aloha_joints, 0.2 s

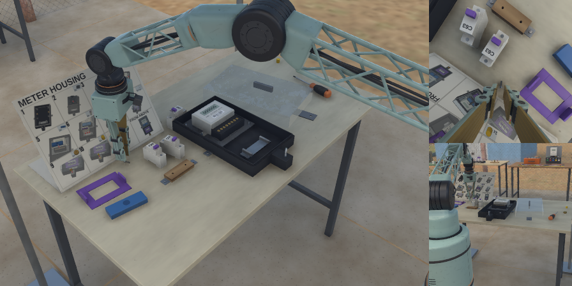R joints -18 70 46 0 64 -10, 1044 334 44, 0 0 -100, -47 88 0, 17. Torso joints 158. Camera 82 963 966, 52 -58 -62, -74 -67 0
[-0.319, 1.217, 0.808, -0.002, 1.116, -0.167, 0.10, 0.158]

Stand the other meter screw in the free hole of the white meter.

[-0.319, 1.220, 0.808, -0.002, 1.113, -0.167, 0.10, 0.158]
